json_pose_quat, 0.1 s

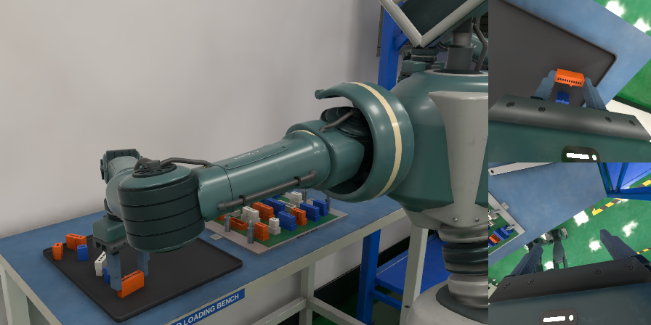R 363 -357 272, -1 0 -100, -12 -99 0, 110. L 310 486 37, 1 0 -100, -35 94 0, 51. Base. Camera -439 720 483, 81 -52 -29, -54 -84 1
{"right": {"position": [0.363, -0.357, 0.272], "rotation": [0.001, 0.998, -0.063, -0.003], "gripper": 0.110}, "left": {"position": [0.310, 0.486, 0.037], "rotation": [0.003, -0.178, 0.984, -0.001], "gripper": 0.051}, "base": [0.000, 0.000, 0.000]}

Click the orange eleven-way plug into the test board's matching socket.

{"left": {"position": [0.310, 0.486, 0.038], "rotation": [0.004, -0.179, 0.984, -0.002], "gripper": 0.041}}
